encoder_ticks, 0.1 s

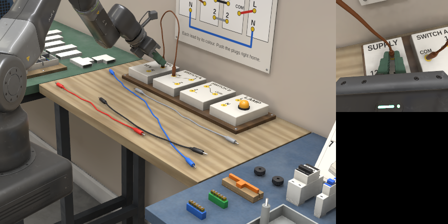R joints -21 67 66 -70 28 99, 818 166 867, 65 -22 -72, -32 -95 0, 10. Torso joints 474. Base. Camera -528 -939 1473, 71 57 -41, 63 -77 3
1805,2810,2802,1252,2369,3172,10,474,0,0,2048

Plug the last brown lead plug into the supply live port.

1805,2811,2801,1253,2369,3170,23,474,0,0,2048
